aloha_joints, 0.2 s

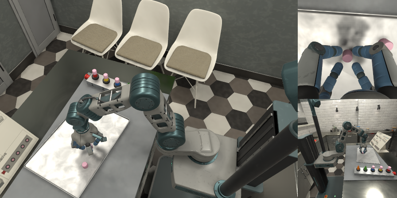R joints -15 1 18 111 0 52 -23, 569 136 45, 0 0 -100, 79 61 0, 37, tips 0 -28 157, 28 0 157, 0 28 157, -28 0 157. Torso joints 583. Base. Camera 228 496 993, 13 -59 -79, -96 -28 5
[-0.268, 0.012, 0.314, 1.932, -0.002, 0.899, -0.401, 0.23, 0.000, -0.028, 0.157, 0.028, 0.000, 0.157, 0.000, 0.028, 0.157, -0.028, 0.000, 0.157, 0.583, 0.000, 0.000, 0.000]

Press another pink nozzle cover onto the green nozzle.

[-0.268, 0.011, 0.326, 1.943, -0.002, 0.873, -0.400, 0.19, 0.000, -0.025, 0.157, 0.023, 0.000, 0.157, 0.000, 0.025, 0.157, -0.024, 0.000, 0.157, 0.583, 0.000, 0.000, -0.001]
